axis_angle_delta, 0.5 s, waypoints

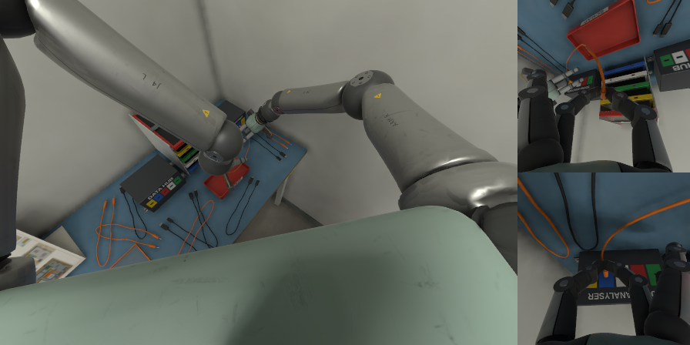R 736 -75 62, 41 38 -83, -69 72 -1, 0, tips 0 -7 145, 23 90 139, 0 4 146, -23 87 140. L 476 52 222, 54 8 -84, -16 99 -1, 3, tips 0 11 145, 23 -86 142, 0 -10 147, -23 -86 142. Base. Camera 118 -16 755, 47 -9 -88, -19 -98 0

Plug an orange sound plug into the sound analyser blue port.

right position: 1.0 1.3 0.5; rotation: 0.63 -0.77 0.08 1.1; gripper: 0.0; thumb: 0.0 1.6 -0.8; index: 0.0 -0.7 0.4; middle: 0.0 -2.6 -1.4; ring: 0.0 -0.7 0.4
left position: 0.1 0.1 0.0; rotation: -0.78 0.59 -0.21 0.1; gripper: 0.0; thumb: 0.0 -1.5 -0.7; index: 0.0 0.0 0.0; middle: 0.0 2.3 -1.2; ring: 0.0 0.0 0.0
base: 0.0 0.0 0.0
